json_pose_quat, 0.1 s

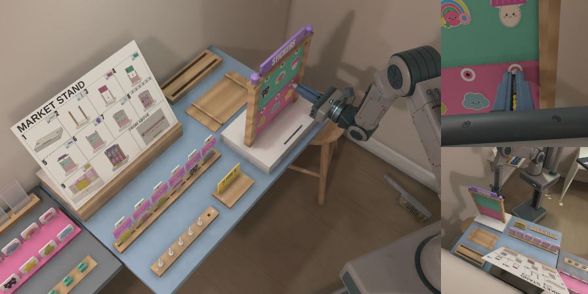R 709 33 162, 90 44 1, 44 -90 -1, 4. Base. Camera -56 643 1218, 52 -23 -83, -40 -92 1
{"arm": {"position": [0.709, 0.033, 0.162], "rotation": [0.164, -0.685, -0.159, -0.692], "gripper": 0.004}, "base": [0.000, 0.000, 0.000]}

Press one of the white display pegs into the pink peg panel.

{"arm": {"position": [0.716, 0.036, 0.163], "rotation": [0.161, -0.685, -0.155, -0.693], "gripper": 0.000}}
